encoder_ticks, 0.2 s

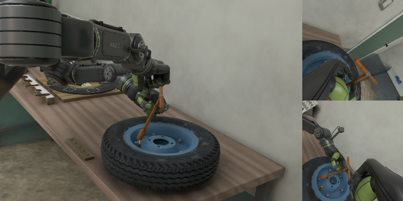R joints 112 49 -116 117 92 -21 8, 461 -56 279, 16 27 -95, 47 83 31, 0, tips 21 44 81, 17 48 125, 6 44 75, -10 40 66, -22 39 60. L joints 23 37 -37 113 48 -37 96, 492 35 197, 10 -97 -20, -93 -17 33, 2, tips 17 -34 106, 18 -57 108, 6 -45 63, -10 -43 56, -22 -41 51. Torso joints 468. Base. Camera 381 -992 607, 9 93 -34, 100 -7 7
3321,2610,733,3379,3097,1808,2135,0,21,44,81,17,48,125,6,44,75,-10,40,66,-22,39,60,2309,2472,1627,3339,2589,1628,3140,2,17,-34,106,18,-57,108,6,-45,63,-10,-43,56,-22,-41,51,468,0,0,2048

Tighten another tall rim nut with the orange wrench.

3321,2609,733,3379,3096,1808,2135,0,22,44,81,18,48,125,6,43,75,-9,40,66,-22,39,59,2319,2460,1617,3327,2585,1594,3151,0,18,-38,103,19,-50,104,6,-45,63,-11,-42,56,-21,-41,51,468,0,0,2048
